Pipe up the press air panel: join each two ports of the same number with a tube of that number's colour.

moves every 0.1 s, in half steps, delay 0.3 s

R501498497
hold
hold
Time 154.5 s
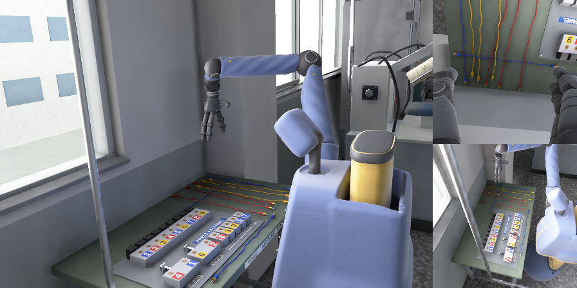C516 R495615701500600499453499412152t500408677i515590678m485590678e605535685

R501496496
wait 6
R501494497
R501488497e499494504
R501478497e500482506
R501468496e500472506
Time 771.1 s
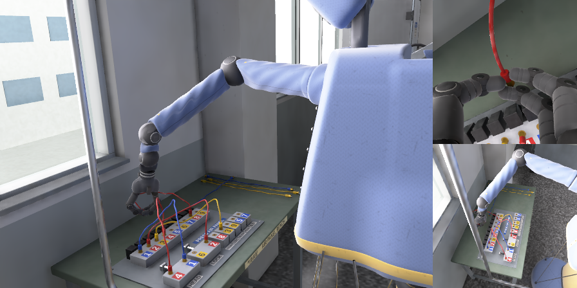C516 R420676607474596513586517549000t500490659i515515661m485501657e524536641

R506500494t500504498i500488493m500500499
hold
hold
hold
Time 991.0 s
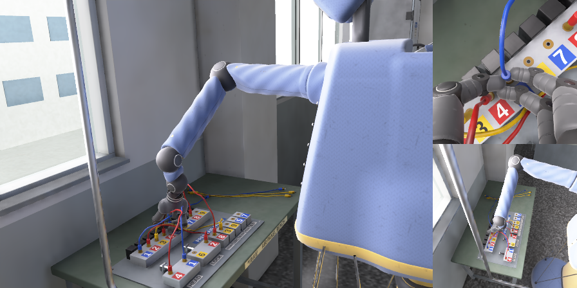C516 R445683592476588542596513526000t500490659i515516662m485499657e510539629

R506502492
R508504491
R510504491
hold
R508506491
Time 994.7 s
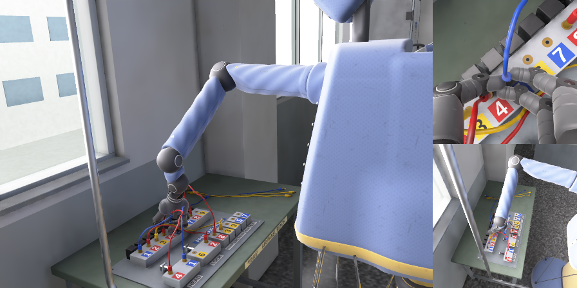C516 R446683591476587542596513526000t500490659i515516662m485498657e510539628

R505512496
hold
hold
R503508495499506498500
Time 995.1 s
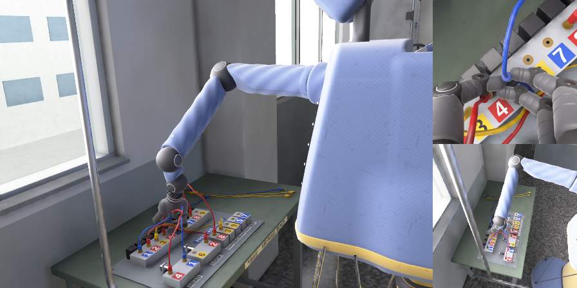C516 R446683591477588541596513526000t500490659i515516662m485498657e510540629

R501506497499512498500
R499506498500514500500
R499506498500514500500
R502506499500512500500
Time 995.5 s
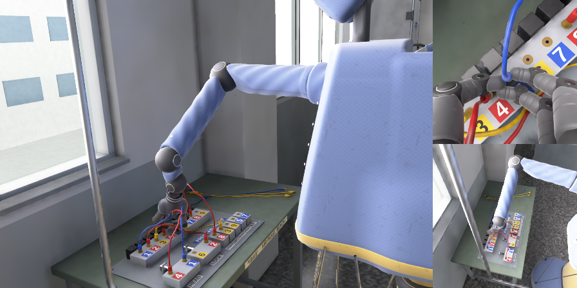C516 R446683591479588542597512522000t500490659i515516662m485498657e509540628

R502506499500508500500
R501508497
hold
R503508497
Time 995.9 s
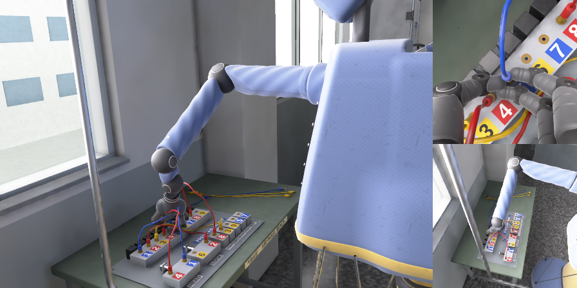C516 R445683592483588544598512514000t500490659i515516662m485498657e508541626

hold
hold
R501504497
R501500497
R501498497
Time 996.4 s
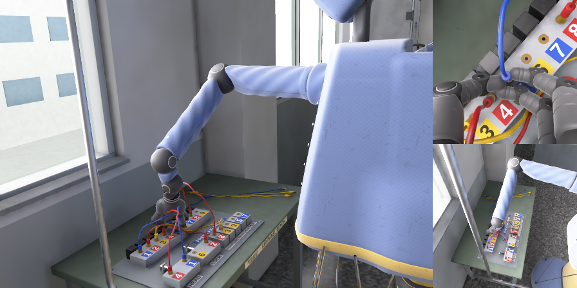C516 R445683592483588544598512514000t500490659i515516662m485498657e508541626

R500496500
R500498500
R502502499
R502504499
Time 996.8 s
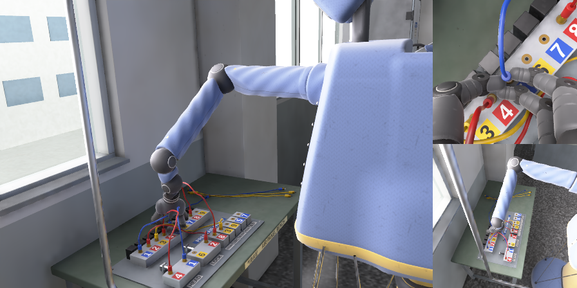C516 R445683592483588543598512514000t500490659i515516662m485498657e508541627

R502504499
R501506497
hold
R501506497
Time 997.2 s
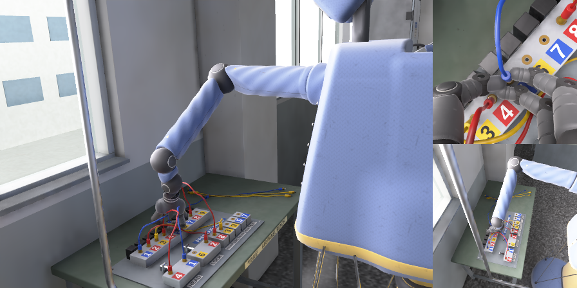C516 R445683592483588543598512514000t500491659i515516662m485498657e508541627

R503506497
hold
hold
hold
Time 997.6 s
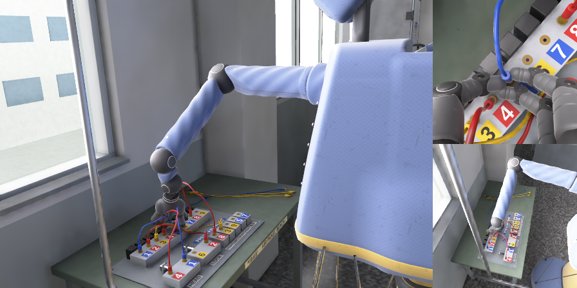C516 R444683592483588544598512514000t500491659i515516662m485498657e508541627

R505506496
R506508494497500499500
hold
R508508493497502499500
hold
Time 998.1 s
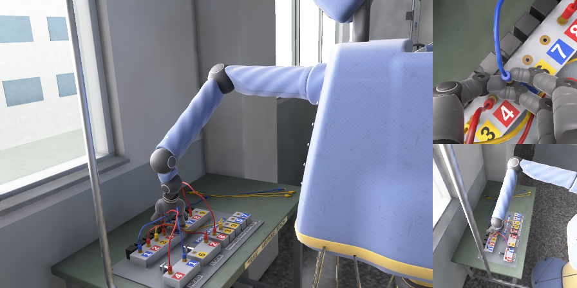C516 R445683592483588543598512514000t500490659i515516662m485498657e508541627

R506508492497500499500
hold
R506508494499500498500
hold
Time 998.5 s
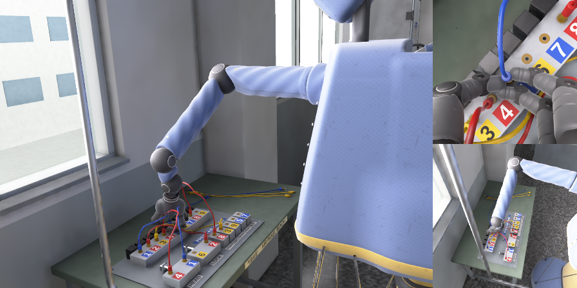C516 R445684592483589542598512514000t500490659i515516662m485498657e509542628

hold
hold
hold
hold
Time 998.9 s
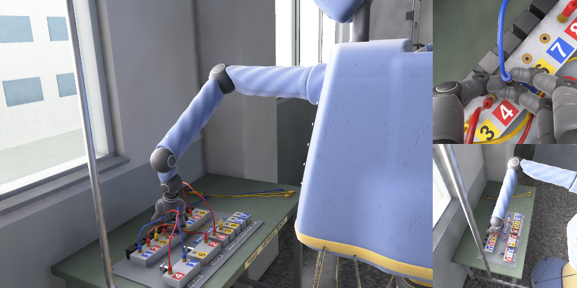C516 R445684592484589542598511514000t500490659i515516662m485498657e509542628

hold
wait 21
R506506494
R505502494t500519486i500477488m500493494
R501500497t500507493i500488493m500505499
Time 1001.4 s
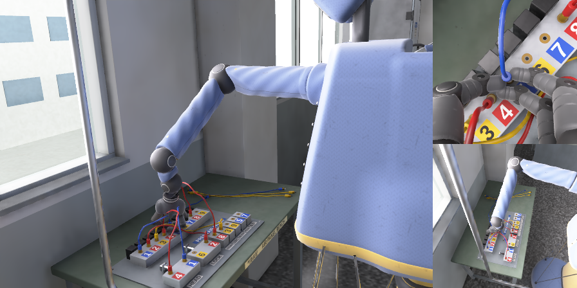C516 R445684592484589542598511514000t500490659i515516662m485498657e509542628

Rt500494498i500499497m500516502
Rt500490500i500502498m500519503
R501496496t500490501i500503499
R499494498497502499500t500493501m500509502
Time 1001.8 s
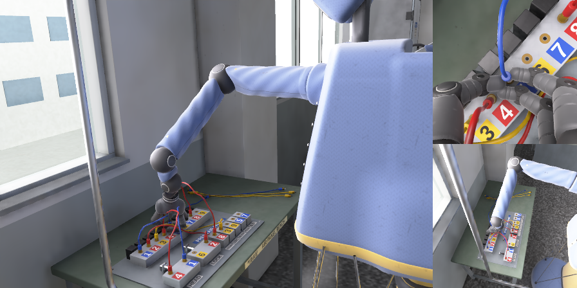C516 R445684592484590541598511514000t500489658i515516661m485503657e509542628

R501488497489502497500t500498500m500506501
R502482499479502494500t500501500m500503501
R503476501475502493500m500501500e548490546
R502474499473502494500i500499500m500499500e550490545
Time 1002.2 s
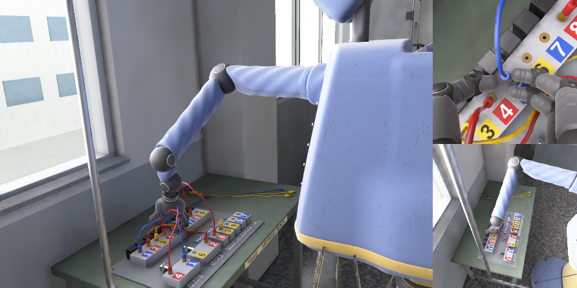C516 R445683592485591538599510513017t500479658i515519660m485518660e511541630

R501474497473500494500e549496543
R501478497477500494500e542500535
R501488497487500498500e525504521
Re509506510
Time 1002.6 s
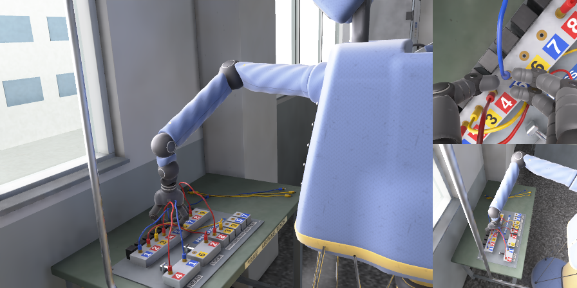C516 R446678592491598520599507510015t500481658i515518660m485518660e521538639

hold
hold
hold
hold
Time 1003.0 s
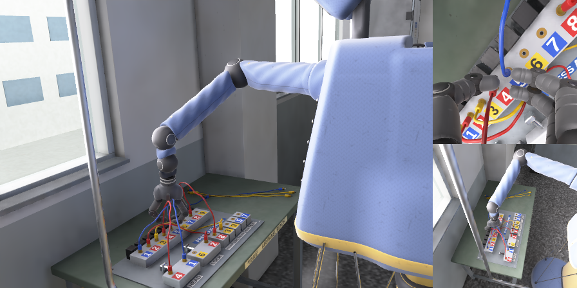C516 R445677591492599514599507509015t500481658i515518660m485518660e524538642

R502496499
hold
hold
hold
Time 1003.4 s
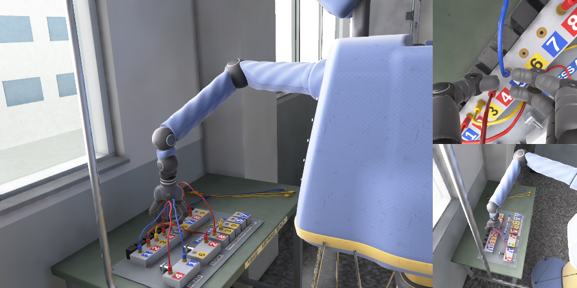C516 R446677592492599514599507509015t500481658i515518660m485518660e525538642

R497496503497500499500t500505500i500495500m500495500
R494494508
R495494506497500499500m500495500
Rt500504500i500495500m500495500
R501500496i500495500m500495500
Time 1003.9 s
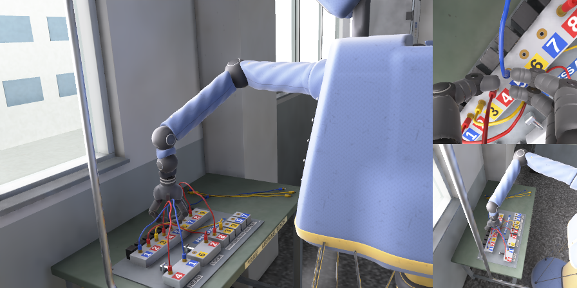C516 R445677593492599513599506509008t500484659i515515660m485515660e525538642

R503502495t500504500m500495500
R505504494t500504500i500495500m500495500
R504508492t500504500i500496501m500495500
R506514492t500504500i500496501m500495500
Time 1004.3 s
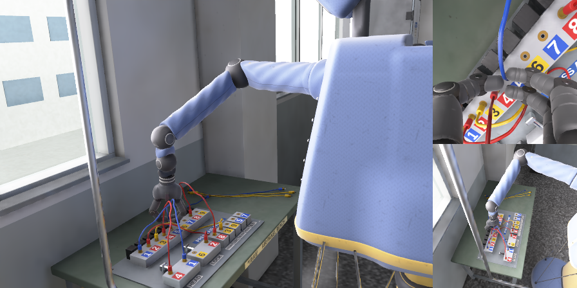C516 R445677593493599512599506509000t500488659i515509659m485509660e525538643

R506522492t500502498i500499500m500499499
R506528494t500506497i500497499m500497498
R508532498t500509495i500495498m500495496
R507530502i500494499
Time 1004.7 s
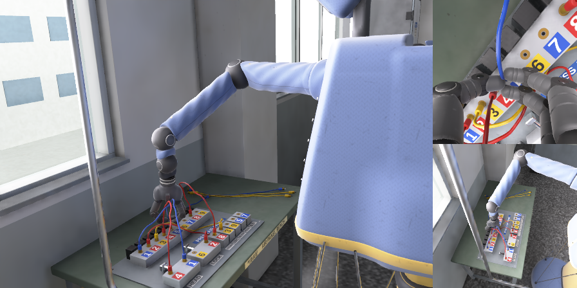C516 R445678592492599512599507509000t500489658i515507658m485504660e525540642

R505530503
R506532500i500494501
R509532501
hold
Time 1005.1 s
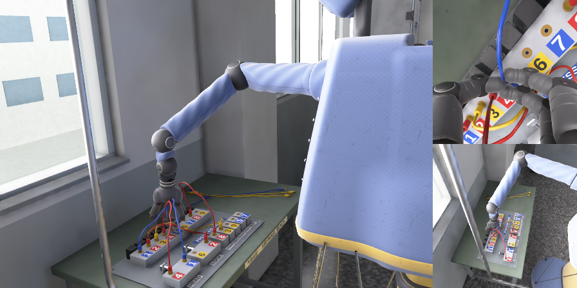C516 R445680591492599512599507510000t500490655i515507655m485502657e524541642

R511530501
hold
hold
R511532501
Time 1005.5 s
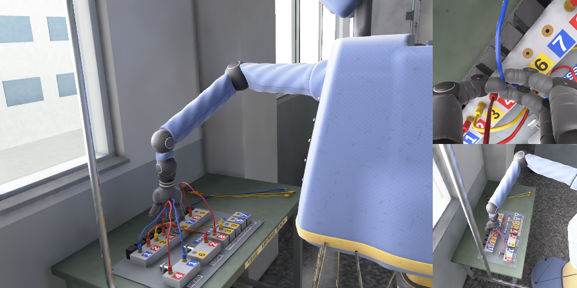C516 R444680591492599512599507510000t500490654i515507654m485502657e524541642

R511534501
R509536501
R509538501
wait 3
R511514501
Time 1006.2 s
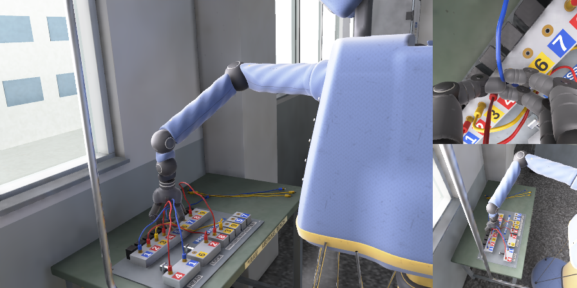C516 R444680591492599513599507510000t500490653i515507653m485502657e524542641

R511496501
R508490500
R506490498
R505494496
Rt500508496
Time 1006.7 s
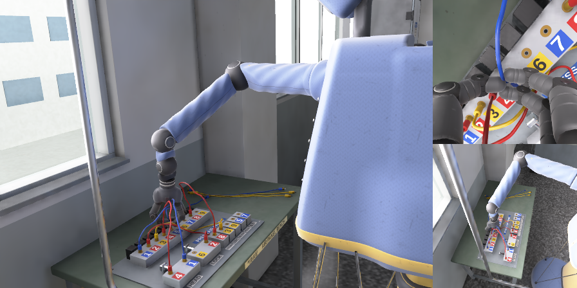C516 R445679592493599512599506509000t500490656i515507657m485502658e525540642

hold
hold
hold
hold
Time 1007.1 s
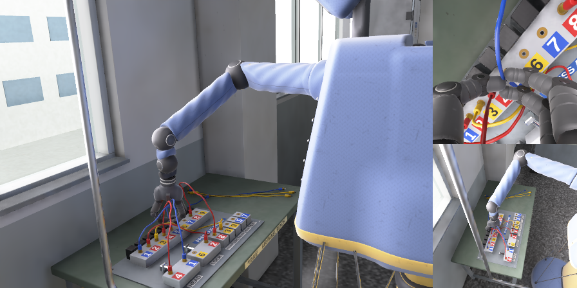C516 R446678592493599512599506509000t500491658i515508658m485502658e525540643

Rt500503497i500498499m500502499
Rt500494500i500506501m500511501
Rt500488502i500512502m500517502
Rt500487501i500514502m500515502
hold
Rt500497500i500504501
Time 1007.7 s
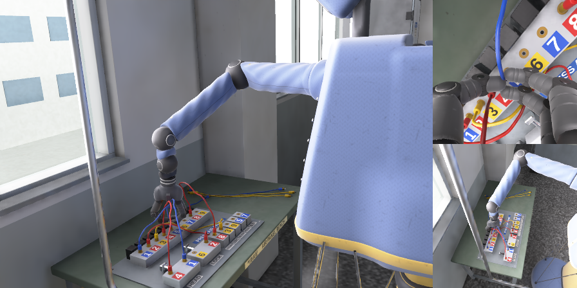C516 R446678592493599512599506509000t500488657i515510658m485508658e525540643

hold
Ri500499500
hold
R501494497
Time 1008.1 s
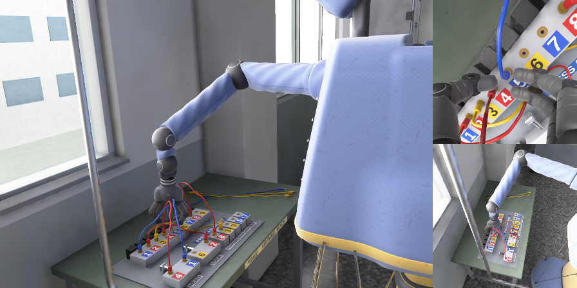C516 R446678592493599512599506509021t500477659i515521660m485520660e525540643

R501480497e503486501
R499462498
R500446506497500499500
R499436517492502496500
R496430533487502492500
R490430549484504488500
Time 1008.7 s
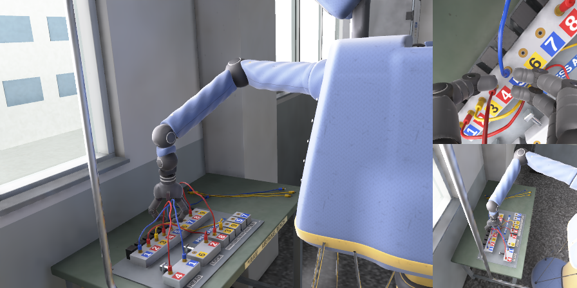C516 R446673592493599512599506509020t500477659i515520660m485520660e527535644

R475438562482518489500
R461450571482532489500e508494506
R456468566485538492500e497504499
R456480553488538495500e492514496
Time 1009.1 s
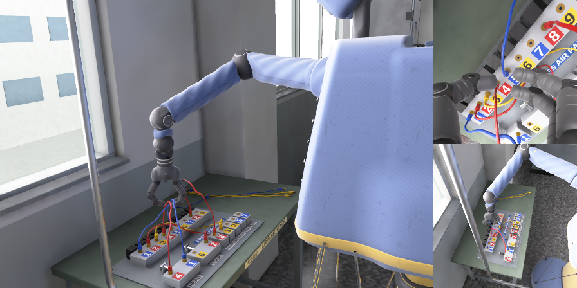C516 R444658601499600502600501505020t500478659i515520660m485520660e534529648

R475490529495524497500
hold
hold
hold
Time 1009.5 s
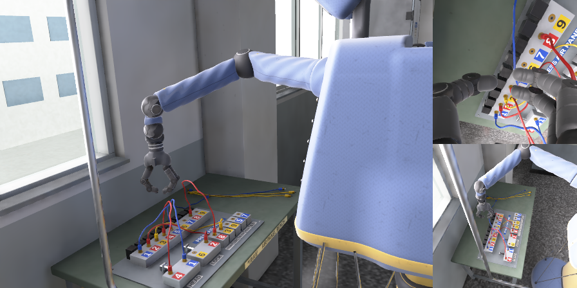C516 R435652614504599489597494478020t500478659i515520660m485520660e533530647

hold
hold
R499500496
R499500496
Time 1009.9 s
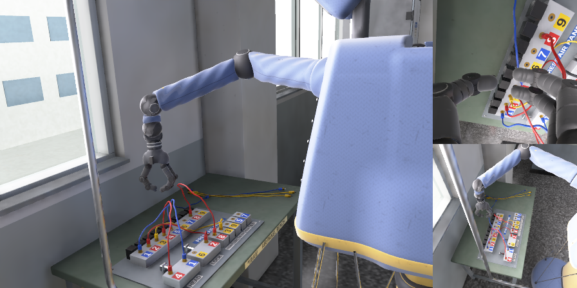C516 R435652615503599490597494477020t500478659i515520660m485520660e533529648

hold
hold
R498496507501512502500
R495496518500526500500
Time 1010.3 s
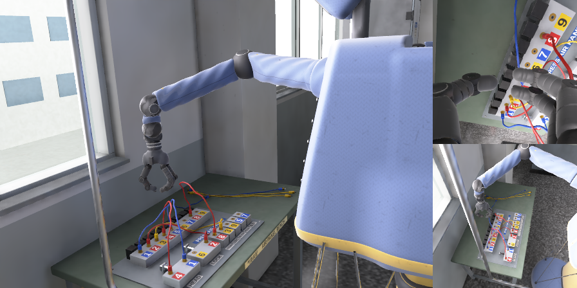C516 R434652615503599490597494477020t500478659i515520660m485520660e533530647

R493496531498542501500
R488496541498554501500
R486496548498562501500
R484494551498570501500
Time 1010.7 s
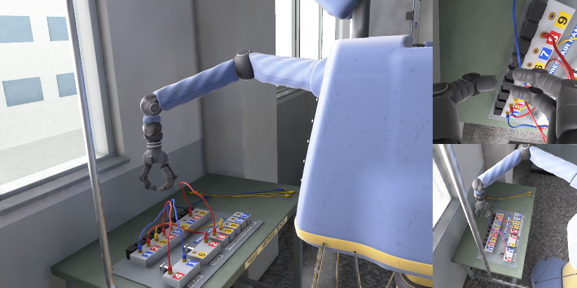C516 R433652618502599490593495464020t500478659i515520660m485520660e535532649

R486494555500572500500
R486494555501570502500e513520508
R488494556499570503500e516518510
R492494555499570503500e516522510
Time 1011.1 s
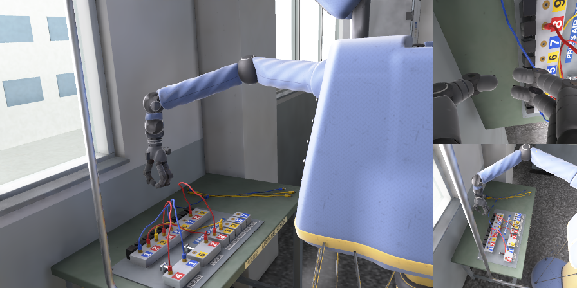C516 R430652629496599488564494423020t500478659i515520660m485520660e539537652

R498500555501570502500e521524512
R508506554501570504500e528528514
R518506551499570504500e538532520
R525502553500568506500e544524522
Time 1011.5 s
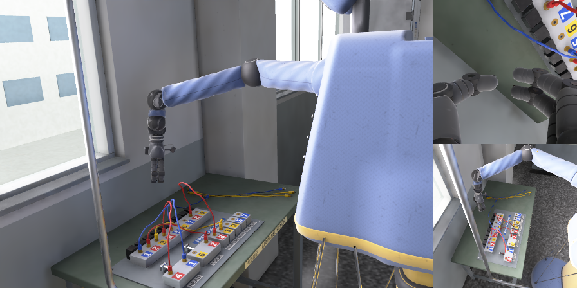C516 R427651643489599491515493401020t500478659i515520660m485520660e544540655

R536516549500568506500e549532523
R539510551500570506500e551526522
R545516549502570506500e548526521
R544516547502570506500e543528516
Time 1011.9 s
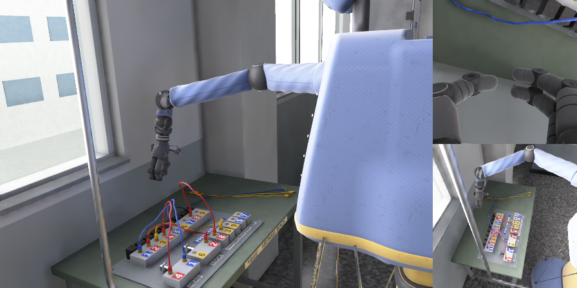C516 R431653656483599499462492408020t500478659i515520660m485520660e555546660

R542510548502570506500e535522512
R546514548504570505500e528520508
R548522548506570505500e521526506
R545512549506570505500e511518503
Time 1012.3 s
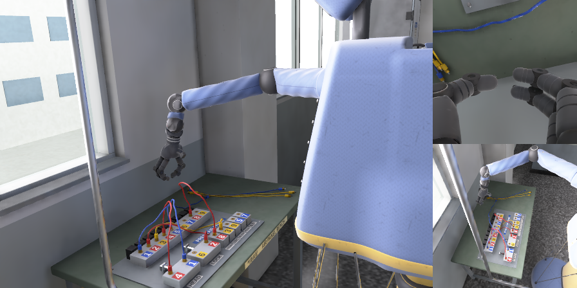C516 R440657668480598509420489441020t500478659i515520660m485520660e565550664

R545516545505570503500e502520499
R543514545507570502500e494516495
R548522541509570501500e484506495
R549524535511568501500
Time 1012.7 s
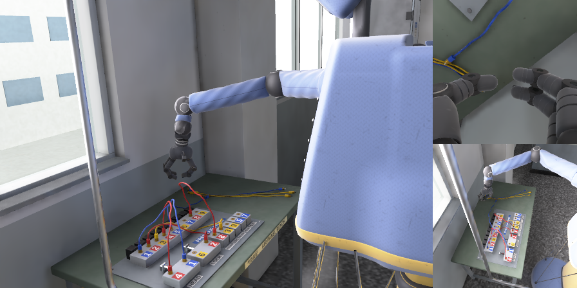C516 R450661679486597522401487491020t500478659i515520660m485520660e570554666

R557532528515568500500e461470489
R558536520518566498500e442450482
R561538515521564493500e433478475
R563546508520560490500
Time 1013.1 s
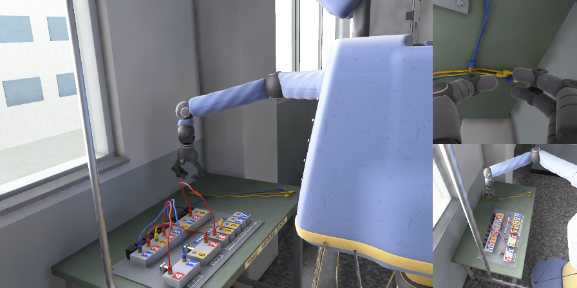C516 R462668689499595532411485542020t500478659i515520660m485520660e566552665

R558542505519554488500e415516462
R549542502516546485500e406508454
R525534501511528488500e431520461
R511532496e463532476
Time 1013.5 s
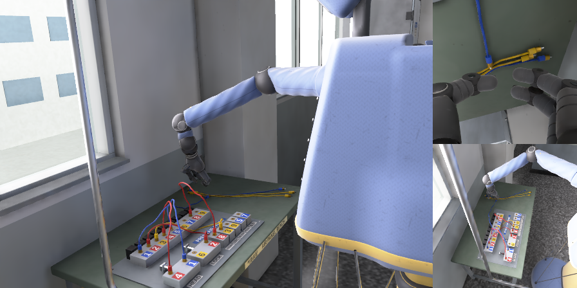C516 R476678693521588542439479576020t500478659i515520660m485520660e552550659

R505518496
R505510494500500500500
hold
hold
